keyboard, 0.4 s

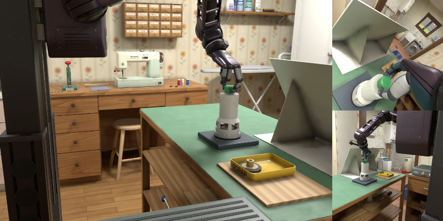R 199 157 974, 0 100 0, 58 0 -81, 28, tips 14 19 104, 20 60 105, 6 60 105, -8 35 47, -18 35 42. Base. Camera 334, 0 23 97, 100 0 0

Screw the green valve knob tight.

> r1 s1 q45 j1 z5 thumb -1 -1 0 index 0 1 0 ring 0 -1 5 little 0 -2 5
